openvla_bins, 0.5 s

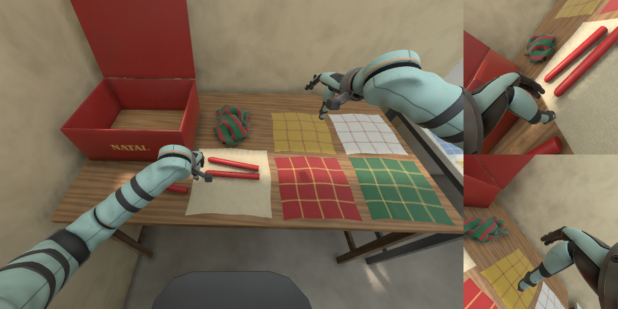R 230 -147 516, -6 37 93, -19 -91 36, 81, tips 13 -10 103, 18 89 104, 3 90 105. L -111 57 636, -1 63 78, -11 77 -62, 39, tips 13 -14 104, 18 -65 105, 3 -65 105. Base. Head 0 46. Camera 1395, 0 -63 -78

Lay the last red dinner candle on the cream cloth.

128 128 128 128 128 128 255 128 128 128 128 128 128 128 128 128 49 139 121 129 141 140 125 128 128 128 128 128 128 128 128 128 128 128 128 128 128
